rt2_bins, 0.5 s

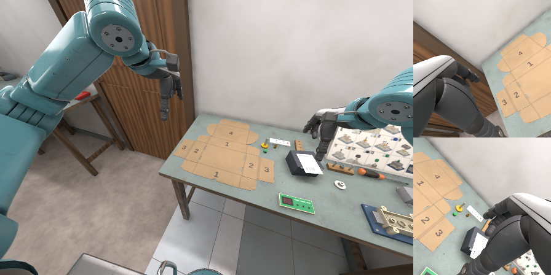R 495 -217 339, 0 0 -100, 100 0 0, 85, tips 15 -12 123, 18 105 124, 4 71 116. L 467 198 421, 0 0 -100, -100 0 0, 72, tips 15 12 123, 15 -106 124, 6 -44 75. Base. Head 13 42. Camera 129 19 631, 72 17 -67, 23 -97 0

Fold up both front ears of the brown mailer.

0 128 128 128 128 128 128 64 128 128 128 127 128 128 129 120 108 128 128 128 128 128 128 64 128 128 128 128 128 128 128 128 128 128 128 128 128 128
